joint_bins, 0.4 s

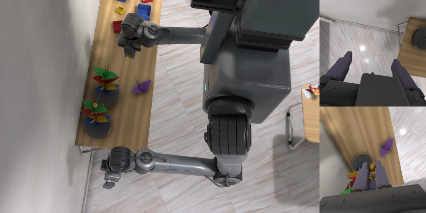R joints -13 10 -9 116 31 -104 -100, 344 -265 1053, 0 0 -100, -99 15 0, 18. L joints -19 -1 1 116 1 -86 -2, 364 250 1029, 21 0 -98, 0 -100 0, 94. Torso joints 706. Base. Camera 284 612 2484, -5 -41 -91, -99 -8 10

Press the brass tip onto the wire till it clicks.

181 118 93 82 123 125 179 0 128 128 128 128 128 128 128 255 128 128 128 128
